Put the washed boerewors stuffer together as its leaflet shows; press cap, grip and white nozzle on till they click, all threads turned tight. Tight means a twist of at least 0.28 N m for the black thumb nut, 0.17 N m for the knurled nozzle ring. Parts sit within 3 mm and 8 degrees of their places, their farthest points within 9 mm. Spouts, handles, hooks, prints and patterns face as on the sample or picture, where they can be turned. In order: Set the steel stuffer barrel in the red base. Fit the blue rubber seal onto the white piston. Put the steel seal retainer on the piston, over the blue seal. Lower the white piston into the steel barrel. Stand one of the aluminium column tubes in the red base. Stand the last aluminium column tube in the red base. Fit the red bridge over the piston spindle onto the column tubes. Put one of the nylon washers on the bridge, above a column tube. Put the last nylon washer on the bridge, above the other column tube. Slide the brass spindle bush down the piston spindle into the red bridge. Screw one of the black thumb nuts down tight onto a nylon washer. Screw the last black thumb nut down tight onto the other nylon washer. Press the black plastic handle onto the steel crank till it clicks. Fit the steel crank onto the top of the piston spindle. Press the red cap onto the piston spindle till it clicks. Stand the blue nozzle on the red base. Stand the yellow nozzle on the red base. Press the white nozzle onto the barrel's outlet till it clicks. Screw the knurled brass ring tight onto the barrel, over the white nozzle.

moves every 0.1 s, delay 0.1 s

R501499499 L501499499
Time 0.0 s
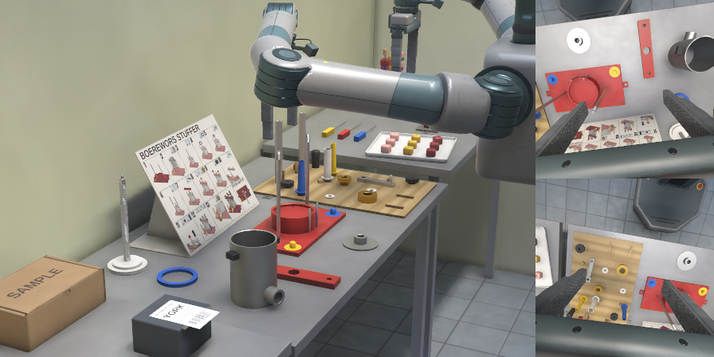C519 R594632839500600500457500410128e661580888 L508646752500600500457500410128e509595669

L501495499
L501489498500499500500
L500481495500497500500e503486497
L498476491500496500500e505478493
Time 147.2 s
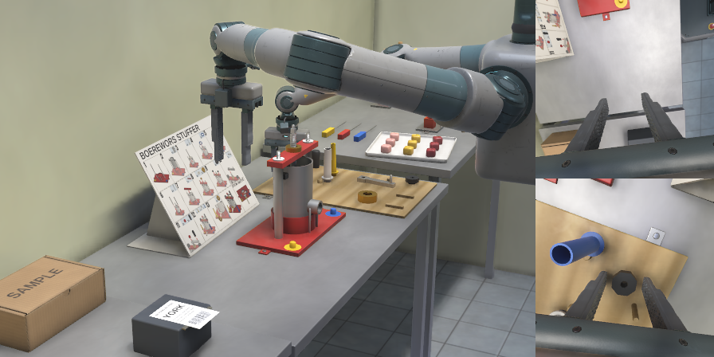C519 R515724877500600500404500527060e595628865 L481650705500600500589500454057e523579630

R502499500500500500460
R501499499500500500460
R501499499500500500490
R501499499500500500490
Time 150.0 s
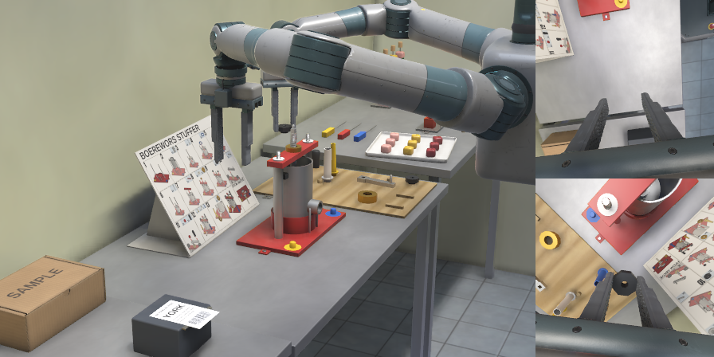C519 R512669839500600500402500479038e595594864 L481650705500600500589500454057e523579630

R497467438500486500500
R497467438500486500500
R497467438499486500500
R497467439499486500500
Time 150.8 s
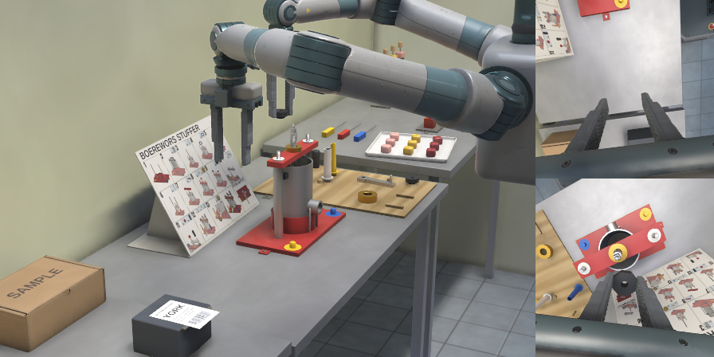C519 R509647798500600500414500449038e582582845 L481650705500600500589500454057e523579630

R498488446500485500500
R499504456500485500500
R499520466499486500500
R500535477499488500500
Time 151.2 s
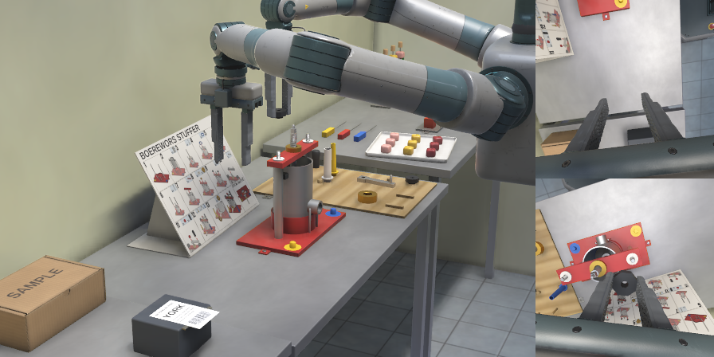C519 R507644780500600501424501435038e576578833 L481650705500600500589500454057e523579631

R500543487499490501500
R501539493500492501500
R502529498
R502516499500497500500
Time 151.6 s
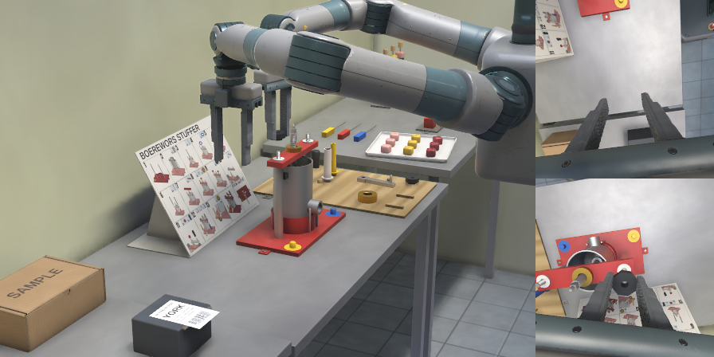C519 R507657776500600500432500427038e573585831 L481650705500600500589500454057e523579631

hold
hold
hold
hold
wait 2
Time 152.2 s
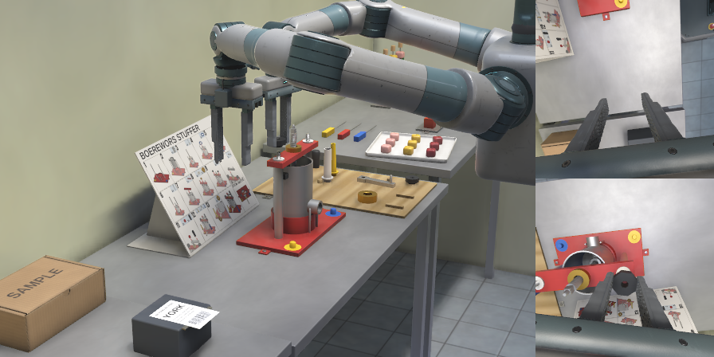C519 R507660776500600500433500426038e572588831 L481650705500600500589500454057e523579630

R502499501
R502499502
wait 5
R502500500
R502502500
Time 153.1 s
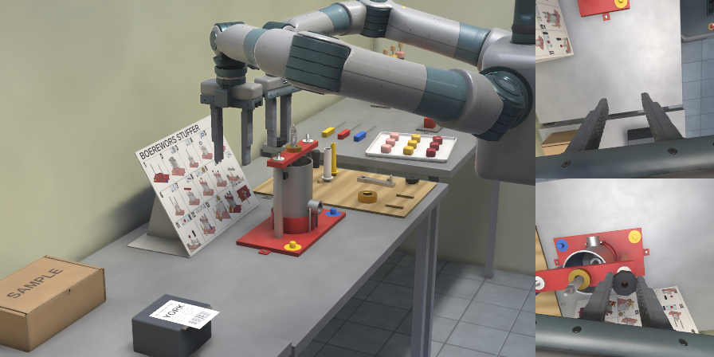C519 R507661776500600500433500426038e572588831 L481650705500600500589500454057e523579631

R502504500
R502505500
R502505500
R502506500
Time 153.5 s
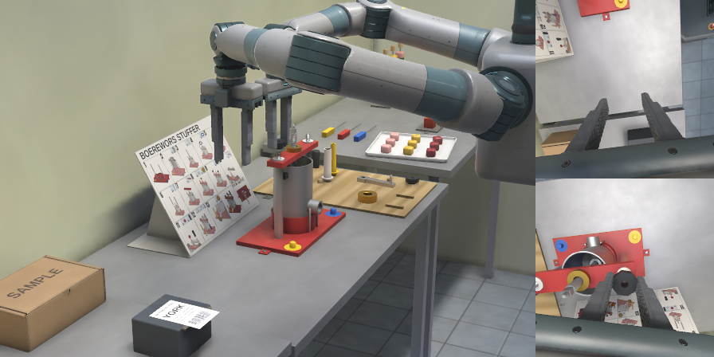C519 R507662776500600500433500426038e572589831 L481650705500600500589500454057e523579631

R502506501
R502506501
R501506501
R501506500
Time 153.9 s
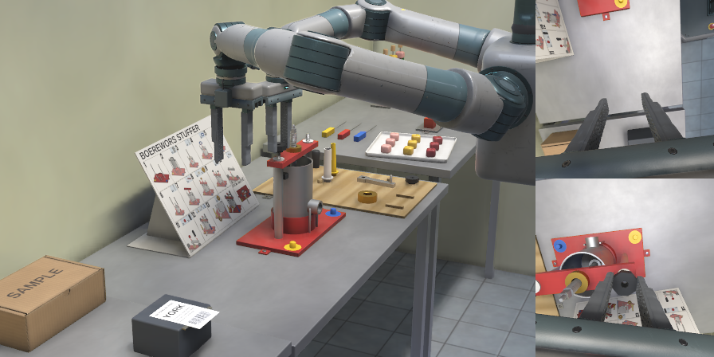C519 R507664776500600500433500426038e572590832 L481650705500600500589500454057e523579631

R501506500
R502505500500500501500
R502504501
R502504501
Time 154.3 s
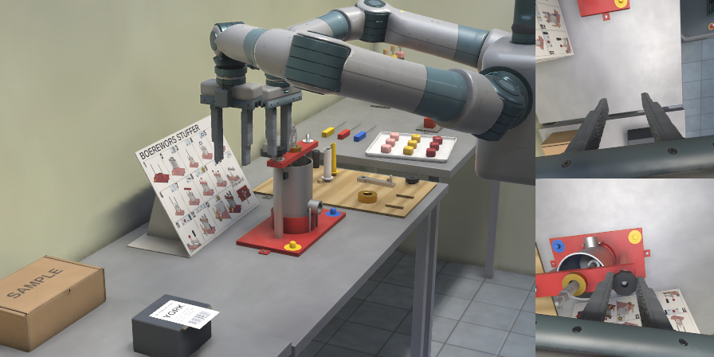C519 R507667776500600500433500426038e571591832 L481650705500600500589500454057e523579631

hold
R501502500
hold
hold
R501501500500523500500
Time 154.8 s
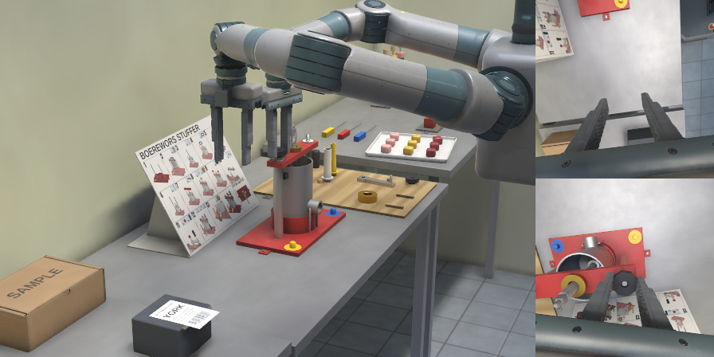C519 R507667776500600500433500426038e571592832 L481650705500600500589500454057e523579631

R501501500500546500500e499494495
R501501501500563500500
R502501501500569501500
R502501501500572501500
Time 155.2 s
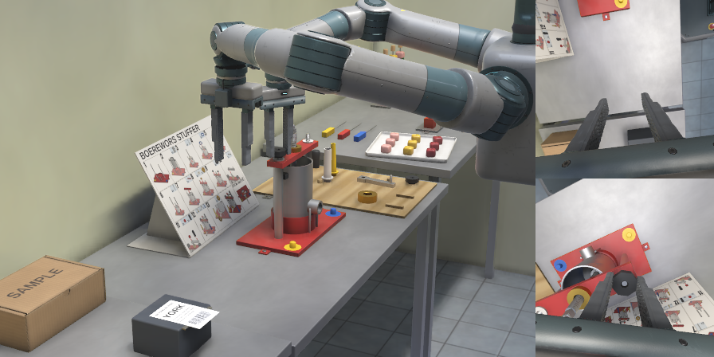C519 R507667776500600500410500457038e571590831 L481650705500600500589500454057e523579631

R502501501500573501500e500489494
R502501501500573501500
R502501501500572501500
R503501501500572501500
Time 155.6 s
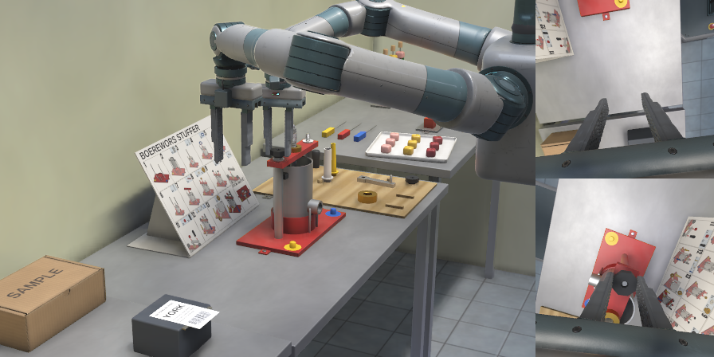C519 R507668776500600500407500536038e572586830 L481650705500600500589500454057e523579631

R503501501500572501500e500487492
R503501500500573501500
R503501500500573501500
R503501500500573501500
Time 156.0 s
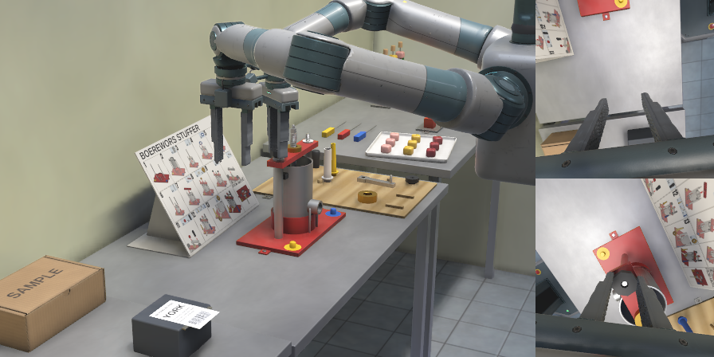C519 R507668776500600500463500593038e572582828 L481650705500600500589500454057e523579631

R503501500500572501500
R503501500500572501500
R503501500500572501500e500484486
R503501499501573501500
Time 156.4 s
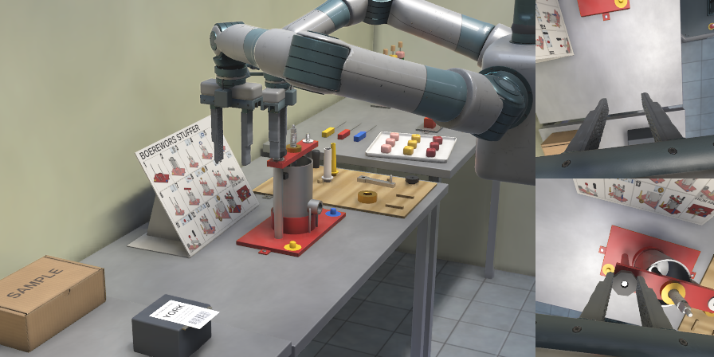C519 R507668776500600500543500590038e573577826 L481650705500600500589500454057e523579631

R503501499501573501500
R503501499500573501500
R503501499501572501500
R503501499501572500500
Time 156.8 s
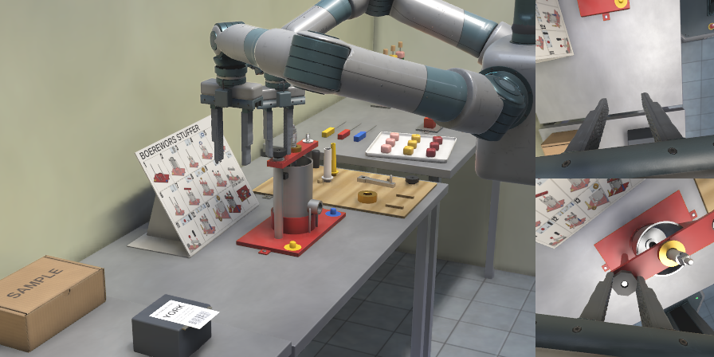C519 R507668776500600500596500529038e574571821 L481650705500600500589500454057e523579631

R503501499500570500500
R502501499500562500500
R502501499500551500500
R502501498500543500500e500487477
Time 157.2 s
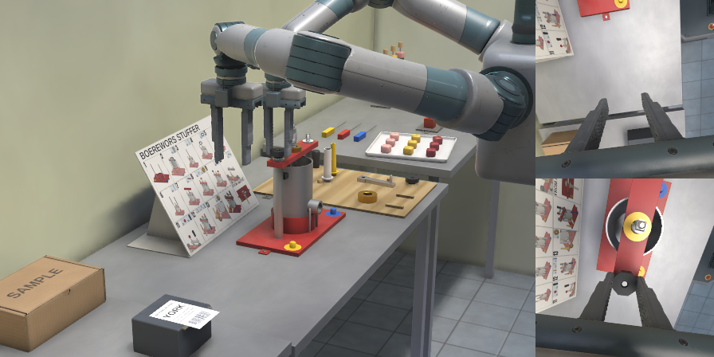C519 R507668776500600500588500453038e575565816 L481650705500600500589500454057e523579631

R502501498501536500500e501481465
R502501499500524500500
R502501499500513500500e499492479
hold
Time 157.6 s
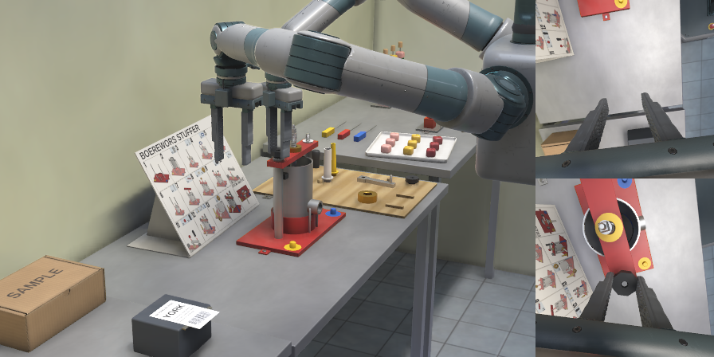C519 R507668776500600500561500421038e576559808 L481650705500600500589500454057e523579631

hold
hold
R501499500
hold
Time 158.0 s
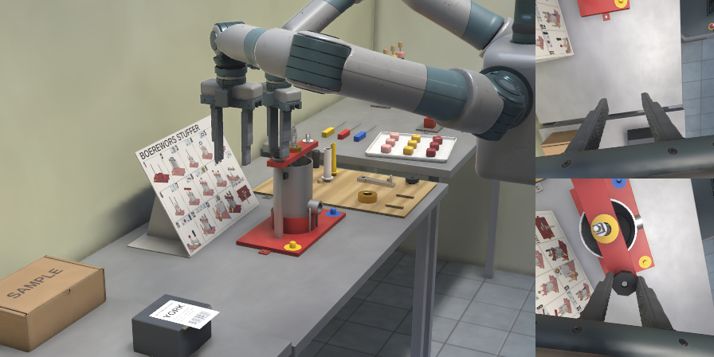C519 R507668776500600500557500418038e576557806 L481650705500600500589500454057e523579631

hold
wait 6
R502499500500500500514
hold
R502499501
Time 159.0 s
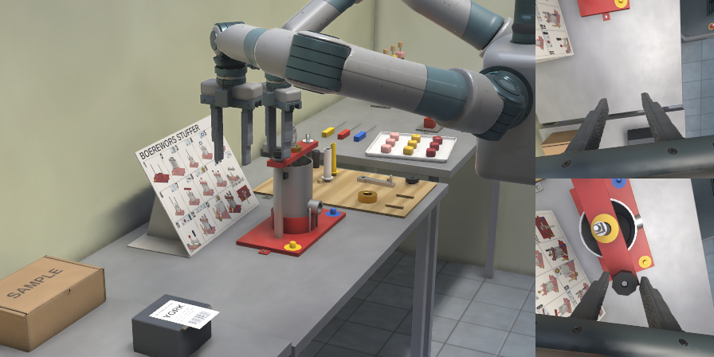C519 R507668776500600500557500418052e576557806 L481650705500600500589500454057e523579631

hold
R502499501500491500500
R502500500501470500500
R501501499501449500500
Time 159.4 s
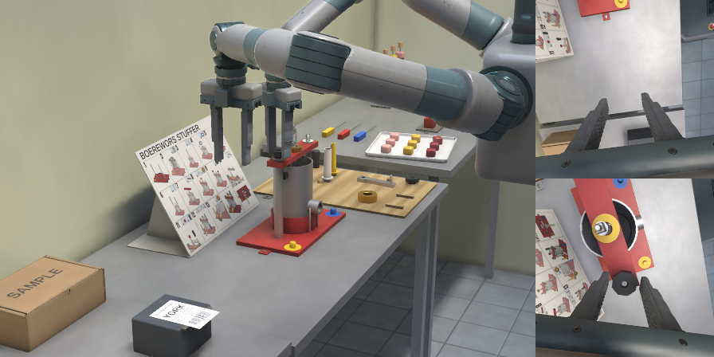C519 R507668776500600500562500421052e576557806 L481650705500600500589500454057e523579631

R501501499500435500500e493525527
R501500500500430500500e493530533
R501500501500428500500
R501499501500428500500
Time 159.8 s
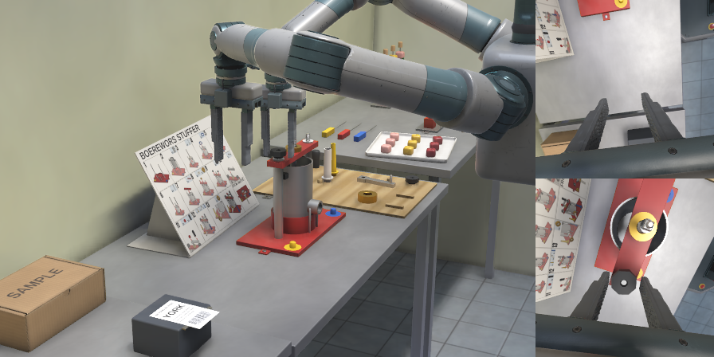C519 R507668776500600500598500481052e575563813 L481650705500600500589500454057e523579631

R501499501500428500500
R501499500500428500500
R502499500500428500500
R502500501500427500500
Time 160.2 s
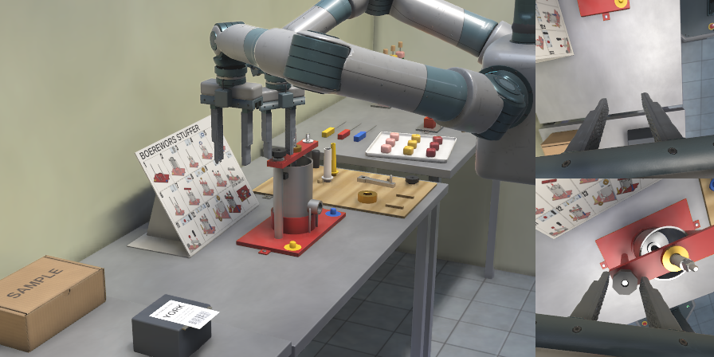C519 R507668776500600501580499560052e573571821 L481650705500600500589500454057e523579630

R502499501500427500500
R501499501500427500500
R501499500500428500500e497519508
R501499500500428500500
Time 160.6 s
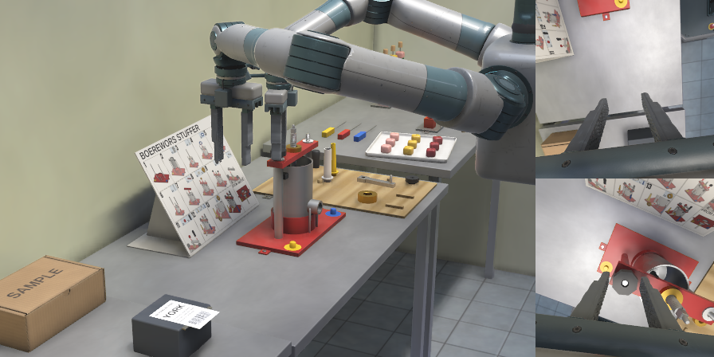C519 R507668776500600501509499600052e573577826 L481650705500600500589500454057e523579631

R502499500500428500500
R502499501500427500500
R502499501500427500500e497516505
R501500501500427500500
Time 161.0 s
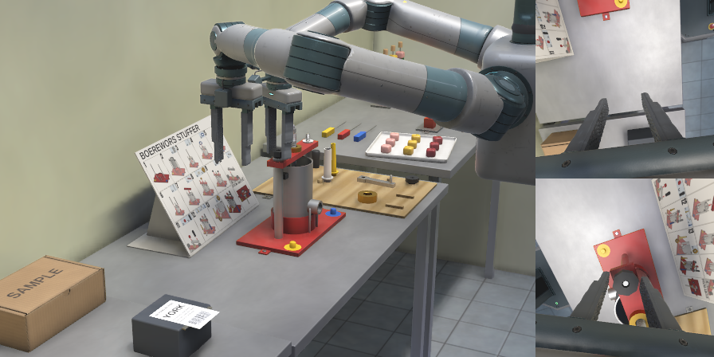C519 R507668776499600501433499574052e572583829 L481650705500600500589500454057e523579631

R501499500500427500500
R501499500500428500500
R501499500501428500500
R502499501501428500500e497513501
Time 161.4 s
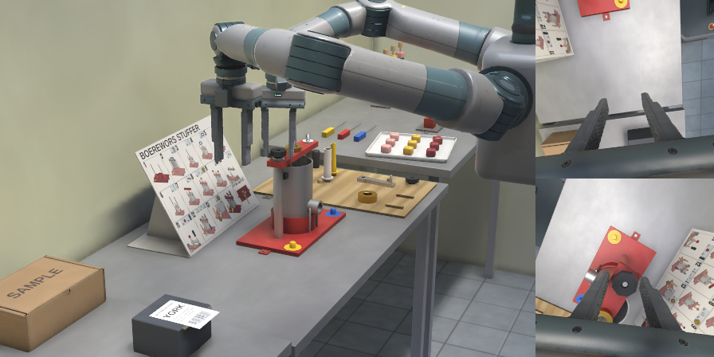C519 R507668776499600500400499500052e572587831 L481650705500600500589500454057e523579631

R502499501501427500500
R502499501500427499500
R502499500500427499500
R501499501500434500500e497510499
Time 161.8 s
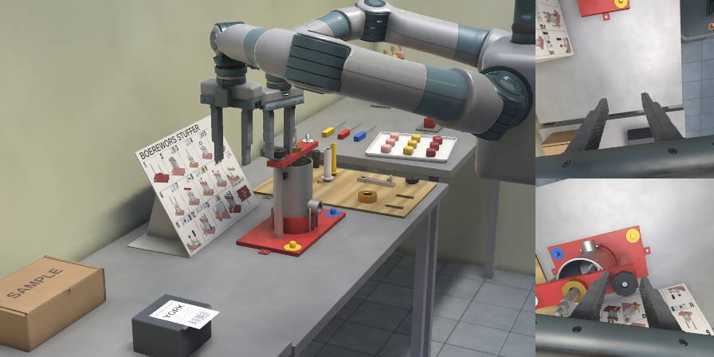C519 R507668776500600500432500426052e572591832 L481650705500600500589500454057e523579631

R501498500500451500500
R501497501500470500500
R501497500500485500500
hold
